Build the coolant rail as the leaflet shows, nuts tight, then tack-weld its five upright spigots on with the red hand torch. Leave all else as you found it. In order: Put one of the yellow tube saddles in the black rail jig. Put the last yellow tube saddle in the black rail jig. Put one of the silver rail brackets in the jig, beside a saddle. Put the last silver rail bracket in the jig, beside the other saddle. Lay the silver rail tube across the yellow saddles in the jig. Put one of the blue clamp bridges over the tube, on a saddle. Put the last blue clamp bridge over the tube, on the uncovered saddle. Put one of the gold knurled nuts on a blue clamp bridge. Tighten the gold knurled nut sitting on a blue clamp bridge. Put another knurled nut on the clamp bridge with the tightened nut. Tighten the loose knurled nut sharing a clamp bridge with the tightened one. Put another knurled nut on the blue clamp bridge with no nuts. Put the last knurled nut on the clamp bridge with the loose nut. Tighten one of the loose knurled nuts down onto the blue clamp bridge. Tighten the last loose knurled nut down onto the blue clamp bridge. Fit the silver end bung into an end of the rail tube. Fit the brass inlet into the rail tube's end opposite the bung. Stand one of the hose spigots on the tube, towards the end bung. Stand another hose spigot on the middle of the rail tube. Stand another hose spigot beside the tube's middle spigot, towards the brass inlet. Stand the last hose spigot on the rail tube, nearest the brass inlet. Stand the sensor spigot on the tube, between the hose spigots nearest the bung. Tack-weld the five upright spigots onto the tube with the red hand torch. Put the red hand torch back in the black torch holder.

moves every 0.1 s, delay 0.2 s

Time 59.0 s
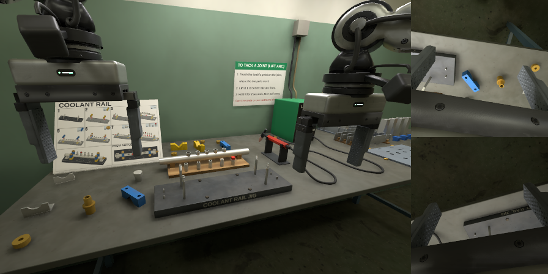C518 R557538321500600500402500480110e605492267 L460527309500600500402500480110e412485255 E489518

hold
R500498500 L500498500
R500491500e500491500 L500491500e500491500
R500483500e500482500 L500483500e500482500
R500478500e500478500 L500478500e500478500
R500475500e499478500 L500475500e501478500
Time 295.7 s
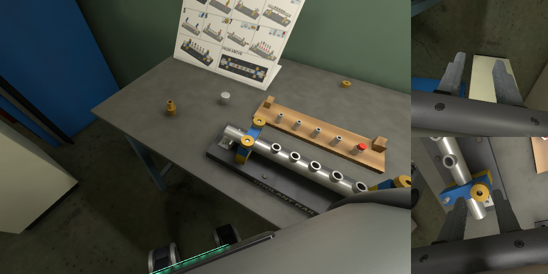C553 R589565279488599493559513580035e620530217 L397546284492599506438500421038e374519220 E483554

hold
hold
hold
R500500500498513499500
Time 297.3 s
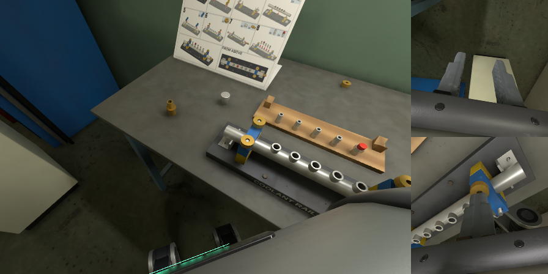C553 R589565279488599493547500412000e616514213 L397546284492599506438500421038e374519220 E483554

R500500500493557496500e500499500
R500500500493556496500e499496499
R500500500493556497500
R500500500495544497500e494484498
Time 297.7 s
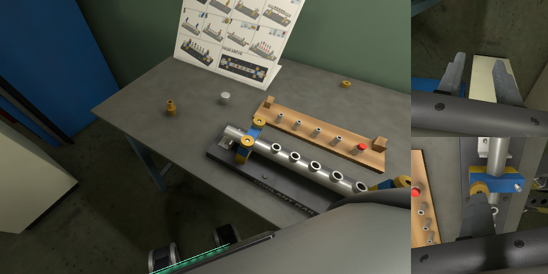C553 R589565279488599493462489408000e616515213 L397546284492599506438500421038e374519220 E483554

R500500500497521498500
R500500500
hold
hold
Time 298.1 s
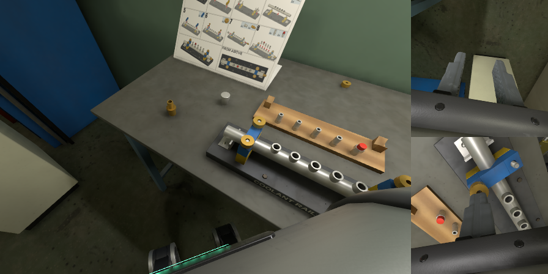C553 R589565279488599493422486439000e614510213 L397546284492599506438500421038e373519220 E483554

R500500500501500500538
hold
hold
hold
hold
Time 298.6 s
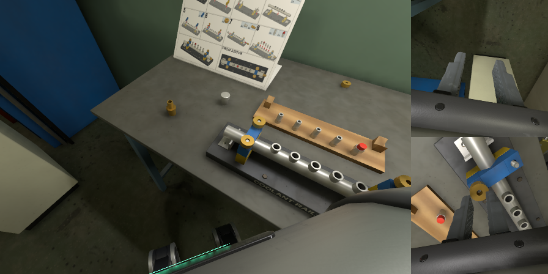C553 R589565279488599494422487439034e614510213 L397546284492599506438500421038e374519220 E483554

hold
R500493500
R500487500
R500493500500500499500
R500500500501500498500
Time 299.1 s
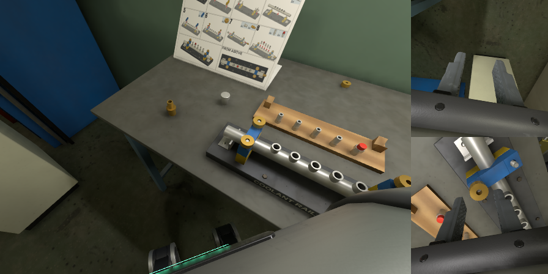C553 R589564279488599494422487439038e614510213 L397546284492599506438500421038e373519220 E483554

hold
hold
hold
R501501501
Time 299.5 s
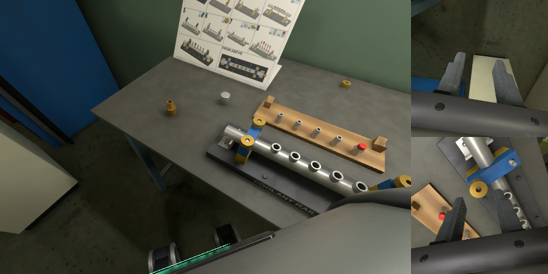C553 R589562279490599495422489439038e614509212 L397546284492599506438500421038e374519220 E483554

hold
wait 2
R500500500500500500497
R500500500500500500497
R500501500501487501500
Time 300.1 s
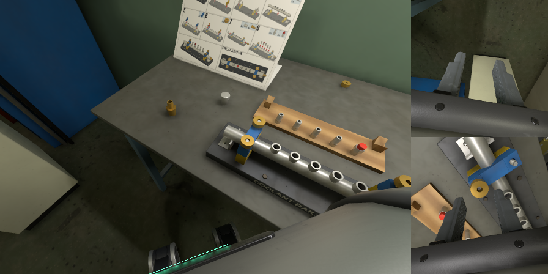C553 R589562279490599495422489439038e614509212 L397546284492599506438500421038e373519220 E483554

R500501500504464502500e506517503
R500500500505449503500
R500500500505445503500e510526506
R500501500506444503500
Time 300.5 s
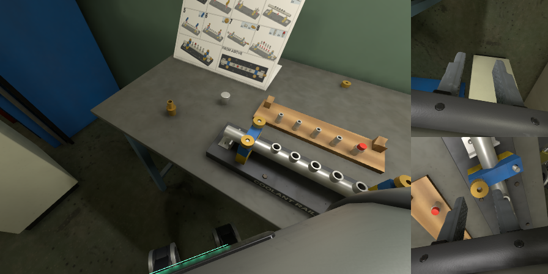C553 R589562279490599495440490420035e615512213 L397546284492599506438500421038e374519220 E483554

R500500500506444503500
R500500500506445503500e505520506
R500500500506445503500e506522508
R500500500506444503500e503511505
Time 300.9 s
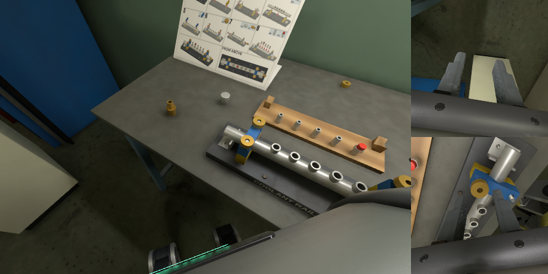C553 R589563279490599494521497402035e618523215 L397546284492599506438500421038e373519220 E483554

R500500500506444503500
R500500500506444503500e501500500
R500500500506444503500e500496499
R500500500506445503500e500498499
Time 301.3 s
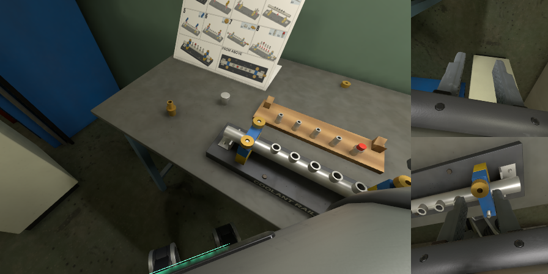C553 R589563279489599495582506443035e620529218 L397546284492599506438500421038e373519220 E483554

R500500500506445503500e499497499
R500500500506444503500
R500500500506444503500e501501500
R500500500506444503500e500498499
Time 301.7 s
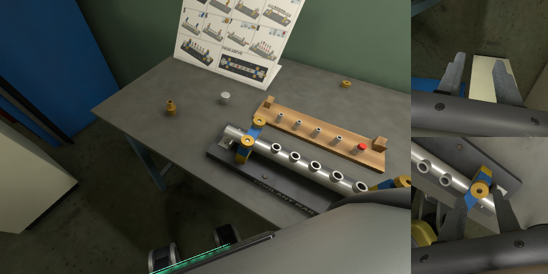C553 R589563279490599495593512535035e620528217 L397546284492599506438500421038e373519220 E483554

R500500499506444503500e500498499
R500500500506445503500e500499500
R500500500505445503500e501500501
R500500500505444503500e502500501
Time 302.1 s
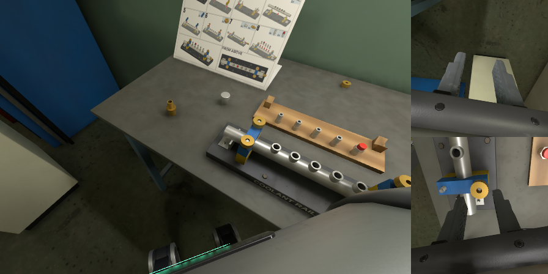C553 R589562279490599495543509590035e620528217 L397546284492599506438500421038e374519220 E483554

R500500500506444503500e500502501
R500500500506444503500e500500499
R500500500506444503500e500501500
R500500500506444503500e500499500
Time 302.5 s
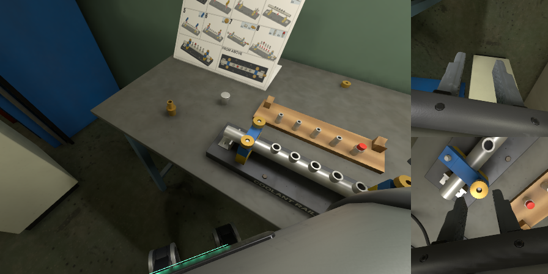C553 R589563279490599495450500587035e620529218 L397546284492599506438500421038e373519220 E483554

R500500500505444503500
R500500500504457502500
R500500500502480501500
R500500500500496501465
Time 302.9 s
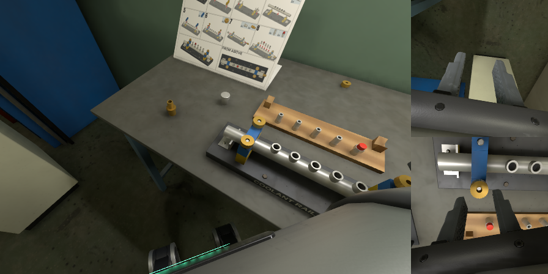C553 R589562279490599495405492529035e620529218 L397546284492599506438500421038e374519220 E483554

R500500500500500500500
hold
hold
R500500500498513500500
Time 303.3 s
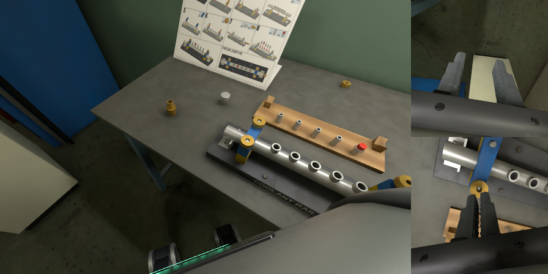C553 R589562279490599495401490500000e620531219 L397546284492599506438500421038e373519220 E483554

R500500500496536498500
R500500500495551497500
R500500500495555497500
R500500500494555497500
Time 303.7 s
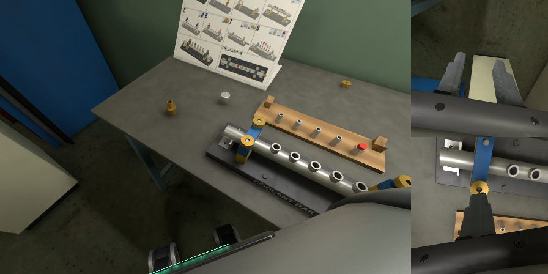C553 R589562279490599494404492526000e620528218 L397546284492599506438500421038e373519220 E483554

R500500500494555497500e495481494
R500500500495556497500
R500500500495556497500e495488495
R500500500494556497500e498493498
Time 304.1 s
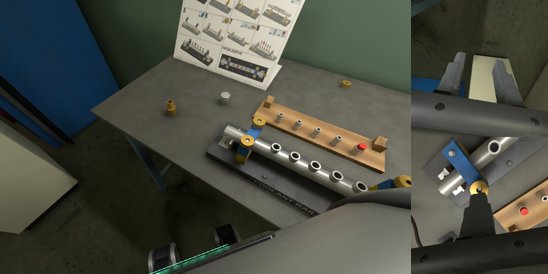C553 R589562279490599494456501590000e617518215 L397546284492599506438500421038e374519220 E483554

R501500500494556497500e500500500
R500500500494555497500e499497499
R500500500494555497500e499497499
R500500500494556496500e502504500
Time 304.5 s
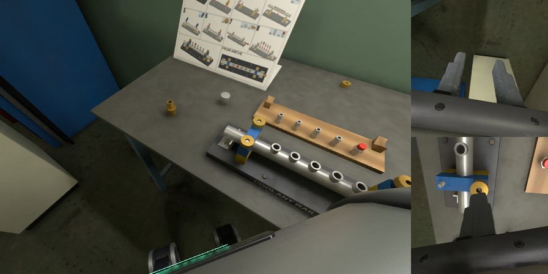C553 R589563279490599494539509591000e616515214 L397546284492599506438500421038e374519220 E483554

R500500500495556496500e500502500
R500500500495555497500e499500499
R500500500494555497500e501502500
R500500500494556497500e500499500
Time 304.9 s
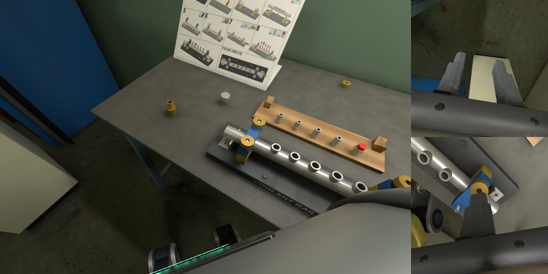C553 R589563279490599495595511529000e616515213 L397546284492599506438500421038e373519220 E483554

R500500500494556497500e500500500
R500500500494555497500e501502500
R500500500494555497500e500499500
R500500500494556497500e500500500
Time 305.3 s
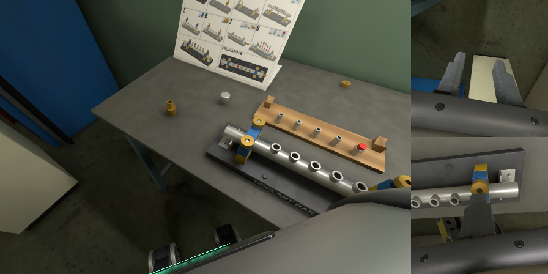C553 R589562279490599494584506447000e616515213 L397546284492599506438500421038e374519220 E483554

R500500500494556497500e500501500
R500500500494556497500e500500500
R500500500494556496500e501501500
R500500500494555496500e499495500
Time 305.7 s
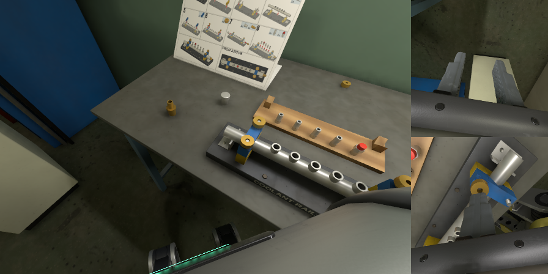C553 R589562279489599494515496401000e616515213 L397546284492599506438500421038e373519220 E483554

R500500500494555497500e495485498
R500500500496543498500
R500500500498520499500
hold
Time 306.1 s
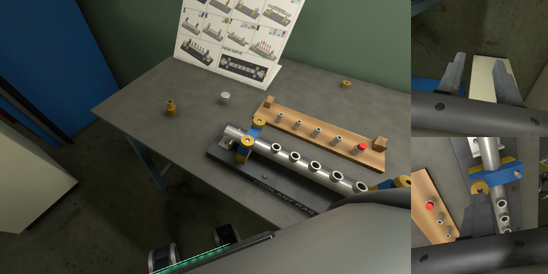C553 R589563279490599494435489425000e615512213 L397546284492599506438500421038e374519220 E483554

hold
R500500500500500500500
hold
hold
R500500500500500500536
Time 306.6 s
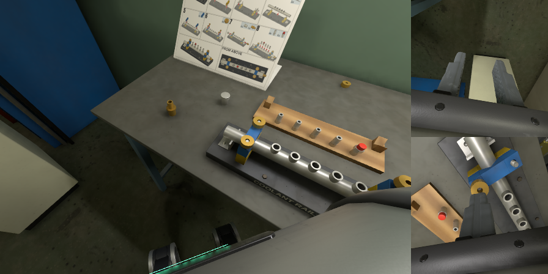C553 R589563279490599494423489438000e614509213 L397546284492599506438500421038e373519220 E483554

hold
hold
hold
R500500500502487501500
R500500500504464502500e506518503
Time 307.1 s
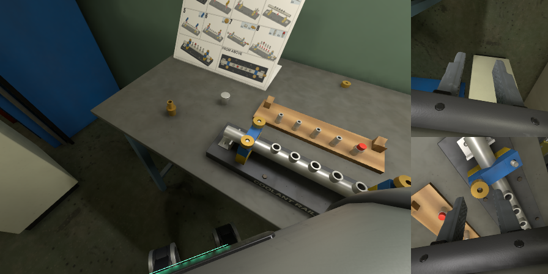C553 R589563279490599494423489438036e614509213 L397546284492599506438500421038e373519220 E483554

R500500500505449503500
R500501500505445503500e509525506
R500501500506445503500
R500500500506444503500e506522506
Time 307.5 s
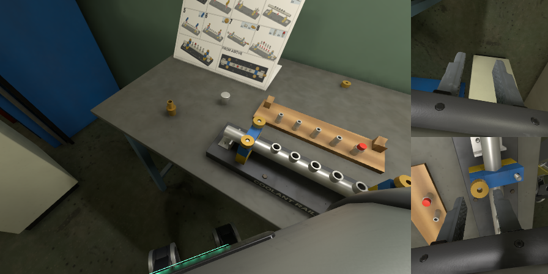C553 R589562279490599495460491409036e616515213 L397546284492599506438500421038e373519220 E483554

R500500500506444503500
R500500500506445503500e505519508
R500500500505445503500e503510505
R500500500506444503500
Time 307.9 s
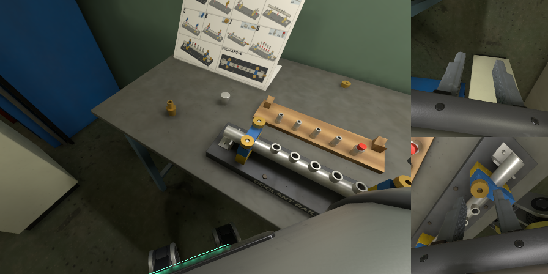C553 R589563279489599495543500410036e619526216 L397546284492599506438500421038e373519220 E483554

R500500500506444503500e500499500
R500500500506445503500e500495499
R500500500506445503500e500498499
R500500500506444503500e500499499
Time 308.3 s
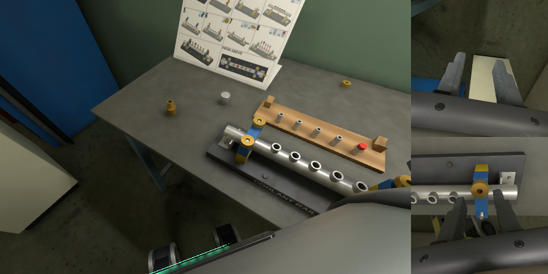C553 R589563279490599494596509473036e620529218 L397546284492599506438500421038e373519220 E483554

R500500500506444503500e500501500
R500500500506445503500e501500499
R500500500506445503500e500500500
R500500500505444503500e501499500
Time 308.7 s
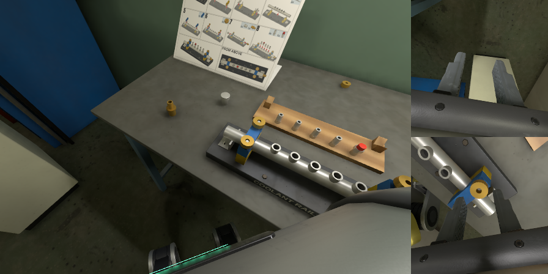C553 R589563279490599495582511555036e620528217 L397546284492599506438500421038e373519220 E483554

R500500500505444503500e501501502
R500500500506444504500e500501500
R500500500506444504500e499500499
R500500500506445503500e500501500
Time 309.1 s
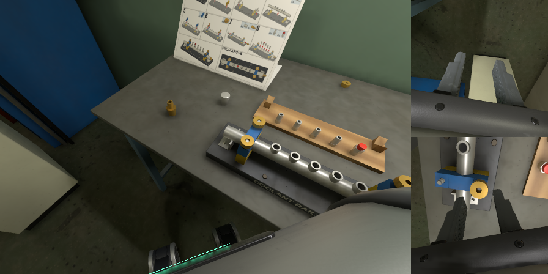C553 R589563279490599494512507599036e620528218 L397546284492599506438500421038e374519220 E483554

R500500500506445503500e500498500
R500500500506444503500e500500501
R500500500506444503500e500499500
R500500500506444503500
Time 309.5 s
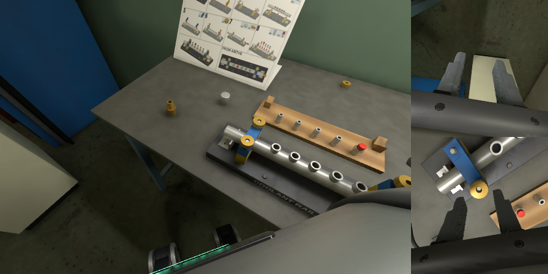C553 R589563279490599495433497574036e620528217 L397546284492599506438500421038e373519220 E483554

R500500500504457502500
R500500500502480501500
R500500500500496500464
R500500499500500500500
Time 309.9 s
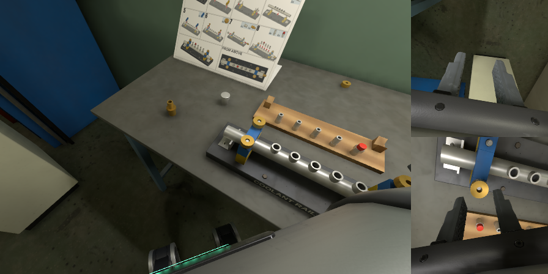C553 R589563279490599495401490510036e620531219 L397546284492599506438500421038e374519220 E483554

hold
R500500500
R500500500498513499500
R500500500496536498500
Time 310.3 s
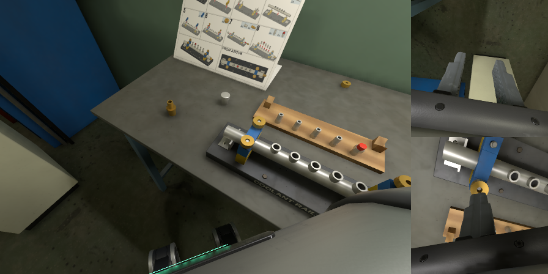C553 R589563279490599495401490500000e620531218 L397546284492599506438500421038e374519220 E483554

R500500500495551497500
R500500500494555497500
R500500500494556497500
R500500500495556497500
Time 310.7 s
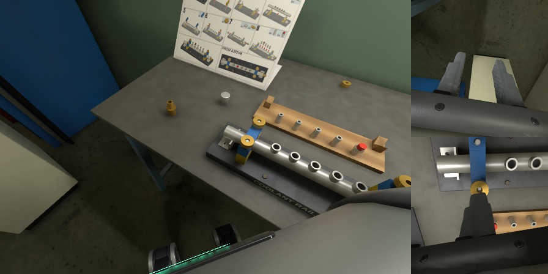C553 R589563279490599494407492536000e619526217 L397546284492599506438500421038e374519220 E483554

R500500500495555497500e493481494
R500500500494555497500e497490499
R500500501494556497500e499495499
R500500500495556497500e499501500
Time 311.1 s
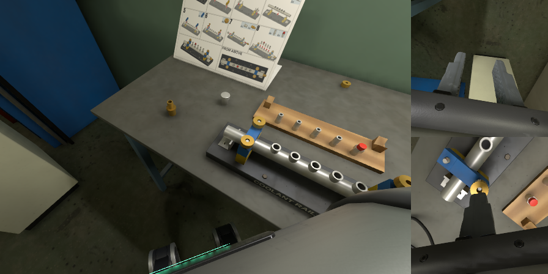C553 R589563279490599494466502594000e616516214 L397546284492599506438500421038e374519220 E483554

R500500500495555497500e500504500
R500500500494555497500e500499500
R500500500494556497500e500500500
R500500500494556496500e499496499
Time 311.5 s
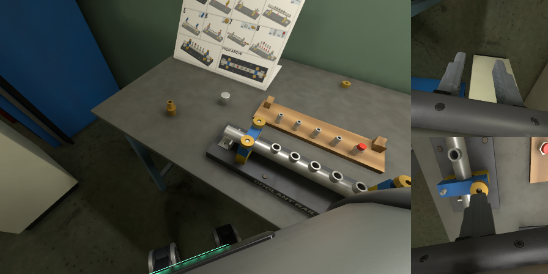C553 R589563279489599495557510581000e616516213 L397546284492599506438500421038e374519220 E483554

R500500500494555497500e500499500
R500500500494555497500e502505501
R501500500494556497500e499498500
R500500500494556497500e499498500
